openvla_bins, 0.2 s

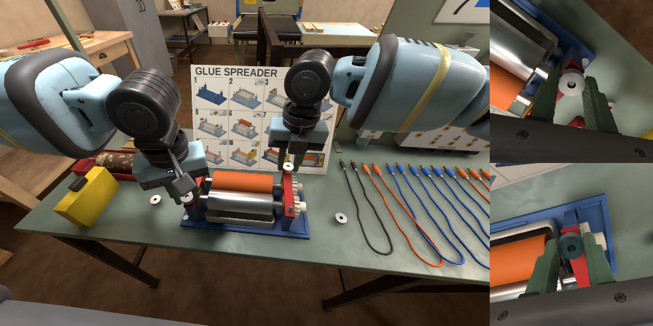R 107 6 435, 1 70 72, 99 9 -10, 27. L -124 70 374, 0 69 72, -95 23 -23, 26. Base. Head 6 46. Camera 427, 0 -70 -72

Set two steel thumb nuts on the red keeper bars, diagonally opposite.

128 128 128 129 187 190 1 128 128 128 128 187 190 1 128 128 128 128 128
